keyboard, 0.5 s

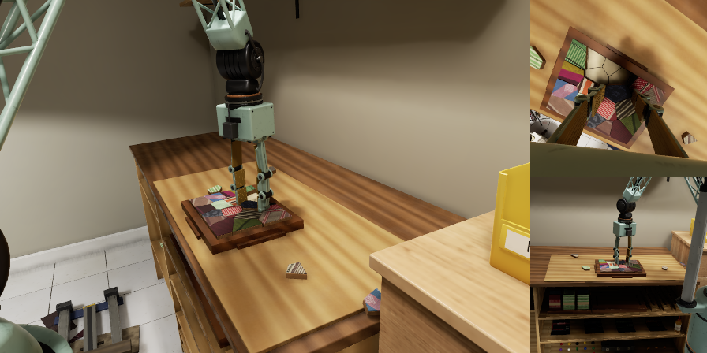R -59 366 878, -1 100 -1, 73 0 -69, 67. Base. Camera 1230, -2 33 94, 100 7 0

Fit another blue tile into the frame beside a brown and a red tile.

> a1 f1 s4 x9
